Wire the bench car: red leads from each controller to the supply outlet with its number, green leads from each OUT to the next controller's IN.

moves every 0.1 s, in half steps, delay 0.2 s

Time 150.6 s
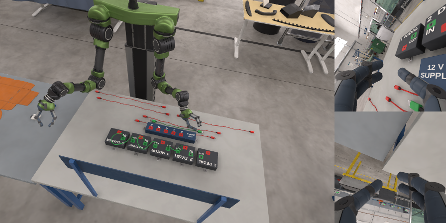C551 R334760424496572431593528523027t500477646i512521647m488521646e385768534 L574771440563518424454587482026t500522645i512479647m488479646e505777554

L517508520484466540500
L517510520484466540500
L517510520484466540500
L517510518486466540500
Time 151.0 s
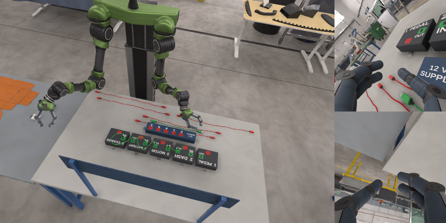C551 R334760424496572431593528523027t500477646i512521647m488521646e385768534 L577772443571527435441574466026t500522645i512479647m488479646e505777553

L517510518486466540500
L517510518486466540500
L517510518484466540500
L517510518485466538500
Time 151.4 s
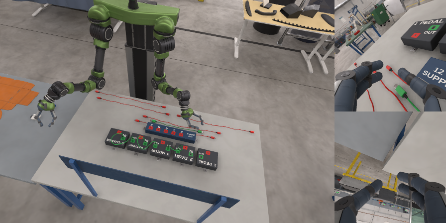C551 R334760424496572431593528523027t500477646i512521647m488521646e385768534 L579774446575538446435557450026t500522645i512479647m488479646e506777552

L515518517487470534500
L513528515490474529500
L510532510492482521500
L507532505
